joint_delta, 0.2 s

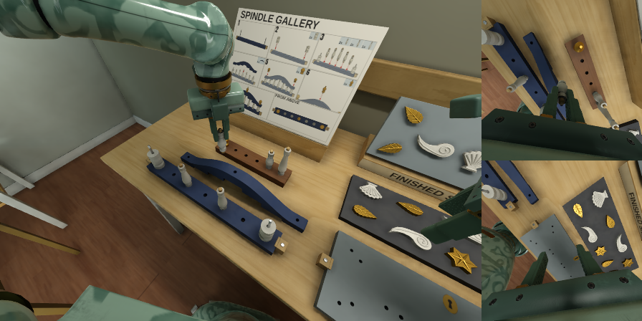R joints 122 64 -82 138 158 -125 71, 350 -244 208, 1 0 -100, 75 -66 0, 56. L joints 134 30 -118 102 139 -88 117, 511 140 152, 0 -1 -100, 48 -88 1, 15. Torso joints 221. Base. Head 13 50. Camera 194 17 449, 63 14 -76, 22 -98 0

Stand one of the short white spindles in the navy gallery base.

R500500500500500499501500 L529587481570492482492485 B500500500
